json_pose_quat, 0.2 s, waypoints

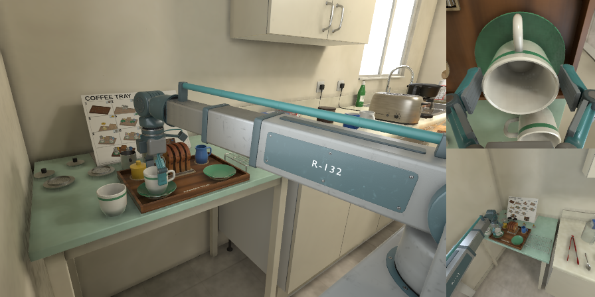R 705 190 60, 0 1 -100, -100 0 0, 86. Base. Camera 20 427 398, 77 -55 -33, -58 -82 1
{"arm": {"position": [0.705, 0.190, 0.060], "rotation": [0.002, -0.707, 0.707, 0.003], "gripper": 0.086}, "base": [0.000, 0.000, 0.000]}

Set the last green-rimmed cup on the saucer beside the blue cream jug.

{"arm": {"position": [0.705, 0.191, 0.084], "rotation": [0.002, -0.709, 0.705, 0.003]}}
